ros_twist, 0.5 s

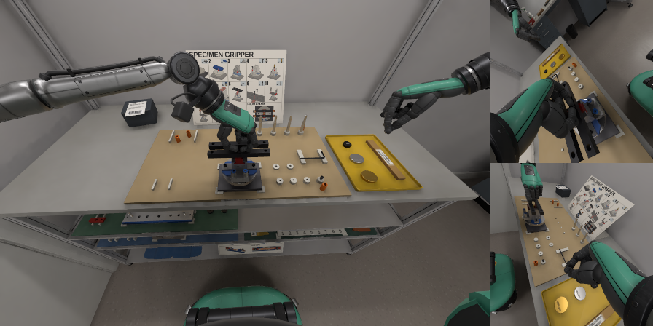R 475 -398 204, -24 24 -94, 71 70 0, 0, tips 9 47 124, 22 47 123, 6 44 68, -10 41 60, -22 41 54. L 464 -9 151, 1 1 -100, 5 100 1, 0, tips 18 -36 106, 19 -55 108, 7 -44 65, -10 -42 58, -22 -41 52. Base. Head -3 40. Camera 146 -4 457, 67 -4 -74, -5 -100 1

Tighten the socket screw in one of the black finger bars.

right_twist: {linear: {x: 0.000, y: 0.000, z: 0.000}, angular: {x: 0.00, y: 0.00, z: 0.00}}
right_gripper: {position: 0.000}
right_thumb: {thumb_x: 0.000, thumb_y: 0.000, thumb_z: 0.000}
right_index: {index_x: 0.000, index_y: 0.000, index_z: 0.000}
right_middle: {middle_x: 0.000, middle_y: 0.000, middle_z: 0.000}
right_ring: {ring_x: 0.000, ring_y: 0.000, ring_z: 0.000}
right_little: {little_x: 0.000, little_y: 0.000, little_z: 0.000}
left_twist: {linear: {x: -0.001, y: 0.000, z: -0.001}, angular: {x: 0.00, y: 0.01, z: -0.77}}
left_gripper: {position: 0.000}
left_thumb: {thumb_x: -0.004, thumb_y: 0.030, thumb_z: 0.020}
left_index: {index_x: -0.005, index_y: -0.027, index_z: 0.020}
left_middle: {middle_x: 0.000, middle_y: -0.001, middle_z: -0.002}
left_ring: {ring_x: -0.002, ring_y: -0.001, ring_z: -0.003}
left_little: {little_x: 0.000, little_y: 0.000, little_z: 0.000}
cmd_vel: {linear: {x: 0.000, y: 0.000}, angular: {z: 0.000}}
head: {pan: 0.00, tilt: 0.00}
